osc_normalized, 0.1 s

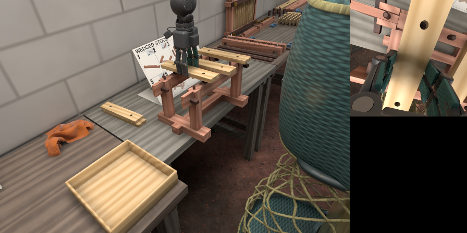R 537 74 1058, 0 0 -100, -8 -100 0, 51. Base. Camera 37 747 1438, 54 -61 -59, -79 -60 -10

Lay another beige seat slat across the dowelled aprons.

[0.001, 0.000, -0.007, 0.000, 0.000, 0.000, 0.26, 0.000, 0.000, 0.000]
